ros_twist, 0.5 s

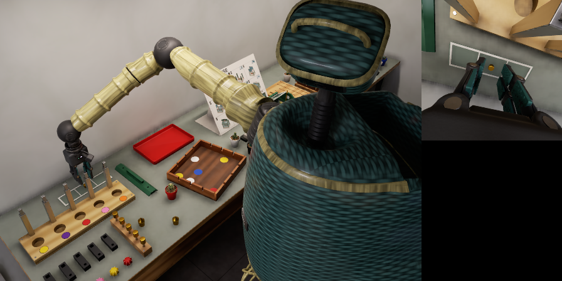R 742 -578 78, -1 0 -100, 79 62 0, 36. Base. Camera 380 595 1134, -12 -78 -62, -99 15 0

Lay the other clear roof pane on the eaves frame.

twist: {linear: {x: 0.008, y: -0.009, z: -0.096}, angular: {x: 0.00, y: 0.00, z: 0.00}}
gripper: {position: 0.036}
cmd_vel: {linear: {x: 0.000, y: 0.000}, angular: {z: 0.000}}
